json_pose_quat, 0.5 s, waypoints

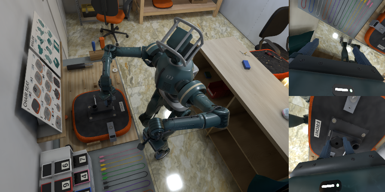R 476 -115 213, -1 0 -100, 96 30 -1, 37. L 449 366 385, 0 0 -100, 0 -100 0, 110. Base. Camera 732 640 1277, -37 -50 -78, -85 52 7
{"right": {"position": [0.476, -0.115, 0.213], "rotation": [0.003, -0.593, -0.805, 0.003], "gripper": 0.037}, "left": {"position": [0.449, 0.366, 0.385], "rotation": [0.001, -1.000, 0.001, 0.000], "gripper": 0.110}, "base": [0.000, 0.000, 0.000]}

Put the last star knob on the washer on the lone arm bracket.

{"right": {"position": [0.522, -0.006, 0.208], "rotation": [0.002, -0.309, -0.951, -0.001], "gripper": 0.027}}
